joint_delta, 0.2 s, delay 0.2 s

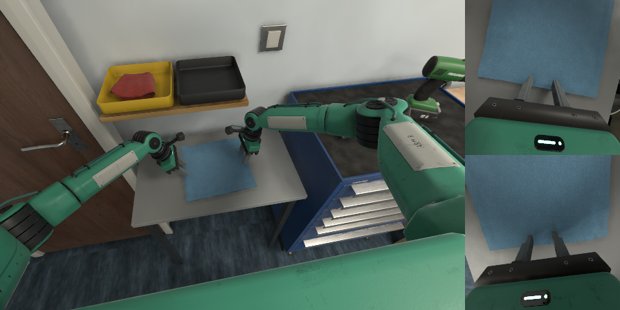R joints 74 26 -106 67 97 -56 -59, 670 -155 808, -3 21 -98, 99 11 -1, 41. L joints 51 27 -68 73 75 -63 -48, 653 92 810, 4 -43 -90, -100 -10 0, 40. Torso joints 734. Base. Camera 132 -13 1519, 61 -11 -78, -18 -98 0

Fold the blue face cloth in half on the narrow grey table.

R485489504474500504481500 L491492500483495513496500 B500500500
